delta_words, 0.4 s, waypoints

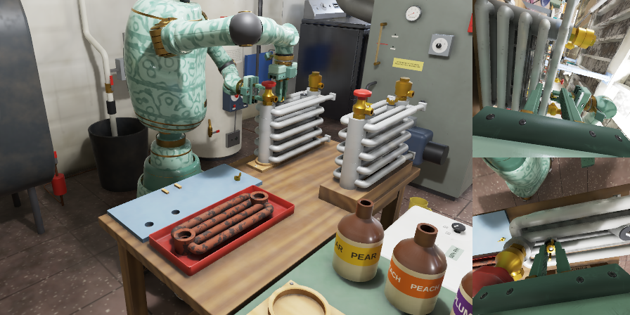R 168 381 1357, -1 100 0, 68 0 74, 16. L 135 416 1520, 70 0 -72, 1 -100 1, 34. Base. Camera 631, 1 42 91, 100 -2 0

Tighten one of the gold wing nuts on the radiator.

R away 1 cw 50 close 16 L right 0 B500500500
